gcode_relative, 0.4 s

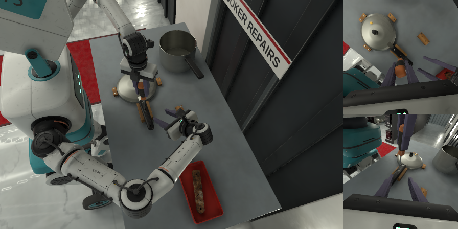R 430 -129 127, -35 74 -57, 91 43 0, 54. L 373 -36 202, 1 0 -100, 80 -61 0, 29. Base. Camera 301 -604 971, 17 48 -86, 95 -30 2

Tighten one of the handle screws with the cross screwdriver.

T2 G91 G1 X0.6 Y0.4 Z-0.1 A0.2 B0.1 C-49.7 S18.9
